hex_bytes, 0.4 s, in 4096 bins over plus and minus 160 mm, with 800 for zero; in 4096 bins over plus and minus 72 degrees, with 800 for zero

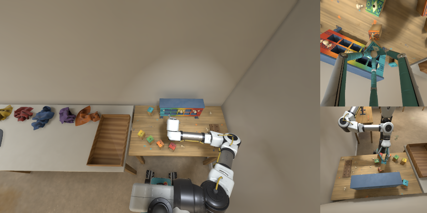R 98 1008 503, 6 86 51, -99 -1 12, 15, tips 0 -16 198, 15 8 199, -7 5 197. Base. Camera 2040, 0 84 55, 100 0 0

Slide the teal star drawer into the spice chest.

86E8BE8908715F43CBFEE800800800800800800800800800800800800
